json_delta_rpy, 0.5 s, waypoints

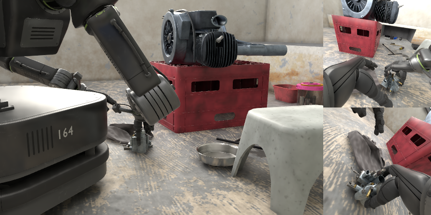R 448 -128 43, 0 0 -100, 93 37 0, 63, tips 13 3 106, 22 76 106, 4 81 105, -8 34 52, -18 34 45. L 420 -13 136, -13 -73 -67, -98 18 0, 81, tips 13 11 103, 20 -89 104, 5 -90 105, -9 -34 56, -18 -32 50. Camera -521 -758 409, 85 48 -21, 49 -87 0

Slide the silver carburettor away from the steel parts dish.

{"right": {"position": {"x": -6.2, "y": -10.8, "z": 13.0}, "rotation": {"roll": -0.5, "pitch": 0.2, "yaw": -20.4}, "grip": 0.58, "thumb": {"thumb_x": -0.1, "thumb_y": 26.7, "thumb_z": -1.0}, "index": {"index_x": -4.3, "index_y": -13.8, "index_z": 0.2}, "middle": {"middle_x": 0.5, "middle_y": -20.5, "middle_z": -2.8}, "ring": {"ring_x": 0.0, "ring_y": 0.4, "ring_z": -3.0}, "little": {"little_x": -0.2, "little_y": 1.0, "little_z": -2.6}}, "left": {"position": {"x": 0.0, "y": -0.1, "z": -0.2}, "rotation": {"roll": 0.1, "pitch": 0.0, "yaw": 0.0}, "thumb": {"thumb_x": 0.0, "thumb_y": -0.3, "thumb_z": 0.1}, "ring": {"ring_x": 0.0, "ring_y": -0.2, "ring_z": 0.0}, "little": {"little_x": 0.2, "little_y": 0.0, "little_z": -0.1}}}
